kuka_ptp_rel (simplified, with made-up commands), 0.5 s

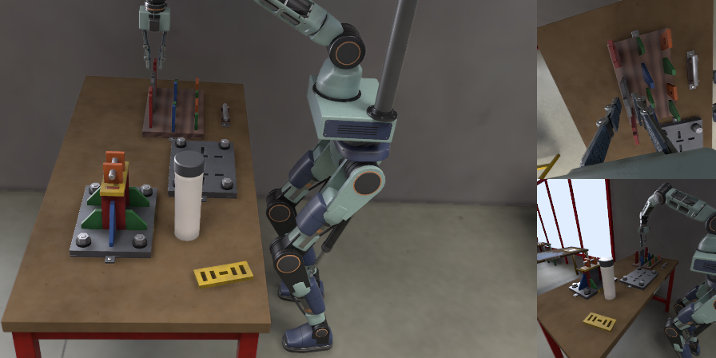R joints 0 57 -45 69 39 69 43, 597 -250 934, 1 0 -100, -100 -3 -1, 27. Torso joints 362. Base. Camera 456 1716 1839, -12 -82 -56, -99 8 10

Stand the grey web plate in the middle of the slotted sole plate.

PTP_REL {A1 -1.03, A2 0.94, A3 0.23, A4 0.37, A5 0.61, A6 -0.87, A7 2.36}
